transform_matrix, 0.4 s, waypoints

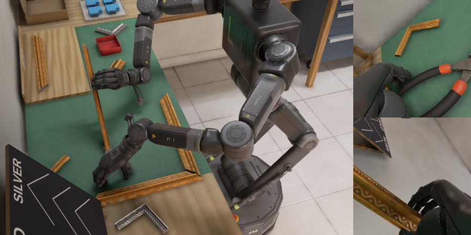R 609 -53 171, 100 3 3, -4 75 66, 40, tips 15 18 124, 20 73 125, 4 73 125, -13 72 122, -28 69 109. L 615 246 14, 0 0 -100, -100 -1 0, 96, tips 15 12 123, 21 -106 124, 4 -107 125, -13 -107 122, -28 -103 103. Base. Camera 677 1148 1109, -22 -69 -69, -95 31 0
right matrix: 0.003 -0.039 0.999 0.609 0.660 0.750 0.027 -0.053 -0.751 0.660 0.028 0.171; gripper: 0.040; thumb: 0.015 0.018 0.124; index: 0.020 0.073 0.125; middle: 0.004 0.073 0.125; ring: -0.013 0.072 0.122; little: -0.028 0.069 0.109
left matrix: 0.012 -1.000 0.001 0.615 -1.000 -0.012 0.002 0.246 -0.002 -0.001 -1.000 0.014; gripper: 0.096; thumb: 0.015 0.012 0.123; index: 0.021 -0.106 0.124; middle: 0.004 -0.107 0.125; ring: -0.013 -0.107 0.122; little: -0.028 -0.103 0.103
base: 0.000 0.000 0.000

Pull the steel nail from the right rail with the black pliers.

right matrix: 0.002 -0.040 0.999 0.608 0.661 0.750 0.028 -0.050 -0.750 0.661 0.028 0.170; gripper: 0.025; thumb: 0.016 0.057 0.110; index: 0.020 0.050 0.119; middle: 0.004 0.060 0.122; ring: -0.012 0.067 0.120; little: -0.028 0.068 0.109
left matrix: 0.012 -1.000 0.000 0.615 -1.000 -0.012 0.001 0.245 -0.001 0.000 -1.000 0.014; gripper: 0.091; thumb: 0.015 0.004 0.124; index: 0.021 -0.098 0.125; middle: 0.004 -0.098 0.125; ring: -0.013 -0.099 0.122; little: -0.028 -0.097 0.106
